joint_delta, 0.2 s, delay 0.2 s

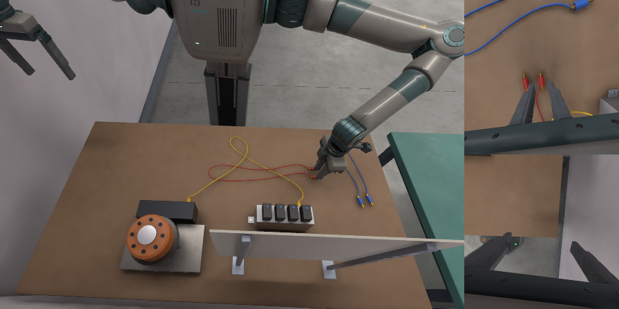R joints 9 105 6 127 111 -93 38, 372 -473 369, 0 0 -100, 0 -100 0, 128. L joints 85 78 -116 123 -108 66 -31, 411 444 52, 0 0 -100, 99 17 0, 28. Torso joints 828. Base. Camera 846 167 817, -52 -8 -85, -16 99 1

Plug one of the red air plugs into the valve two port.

R501499499501499499500500 L465476479470468452509500 B500500500
